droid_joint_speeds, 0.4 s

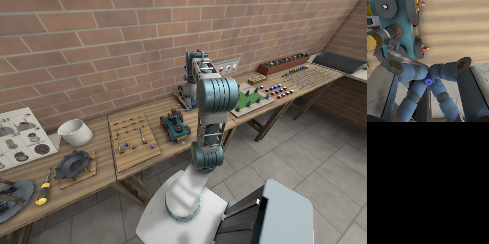R joints 90 -44 0 98 0 82 122, 286 -400 1095, 0 0 -100, -98 -21 0, 11, tips 0 -14 155, 15 0 156, 0 16 156, -15 0 155. Torso joints 587. Base. Head -54 46. Camera -13 98 1560, 40 -56 -72, -81 -59 0

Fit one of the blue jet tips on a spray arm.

[0.00, 0.00, 0.00, 0.01, 0.00, -0.01, 0.00, 0.96, 0.000, -0.079, 0.055, 0.115, 0.000, 0.099, 0.000, 0.117, 0.103, -0.115, 0.000, 0.101, 0.000, 0.000, 0.000, 0.000, 0.00, 0.00]
